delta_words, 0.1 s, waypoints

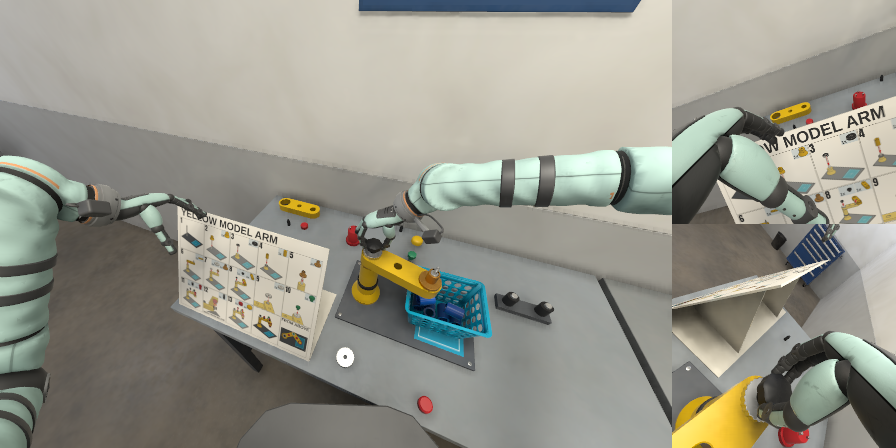R 87 400 341, 0 100 0, -95 0 32, 28, tips 12 18 104, 20 58 105, 5 59 105. L -297 321 311, 42 91 -5, -11 0 -99, 81, tips 13 10 103, 18 -89 104, 3 -90 105. Base. Head 2 40. Camera 630, 0 70 72, 100 0 0

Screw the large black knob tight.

R up 1 close 15t504529490i498485495m500486495 L left 1 near 1 tipaway 0i500500500 B500500500
